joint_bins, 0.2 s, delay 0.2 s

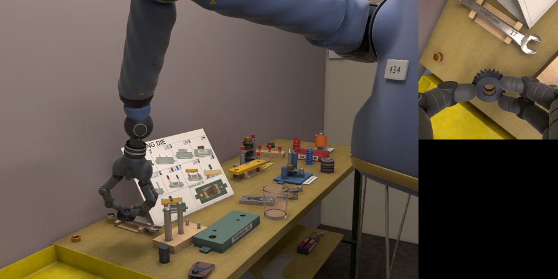R joints 105 -13 126 117 44 -11 19, 627 -554 108, 14 -21 -97, -88 42 -22, 30, tips 0 -27 159, 15 25 160, -15 25 160. Torso joints 874. Base. Camera 872 622 573, -39 -90 -22, -92 40 -3

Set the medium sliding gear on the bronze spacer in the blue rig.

120 123 126 149 107 99 151 24 128 128 128 128 128 128 128 128 128 128 128 128 128
